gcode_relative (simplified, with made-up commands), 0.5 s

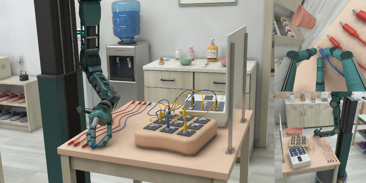R 228 -305 19, 9 -69 -72, -10 71 -69, 20, tips 0 -19 152, 16 9 152, -15 9 152. Base. Camera 912 -1449 552, -39 89 -24, 92 39 -4

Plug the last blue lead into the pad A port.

G91 G1 X-1.0 Y1.3 Z-5.4 A-4.9 B-0.6 C-0.5 S15.9
M100 (thumb) 0.0 3.0 -1.0
M100 (index) -4.5 -2.6 -1.5
M100 (middle) 3.0 -2.6 -1.2
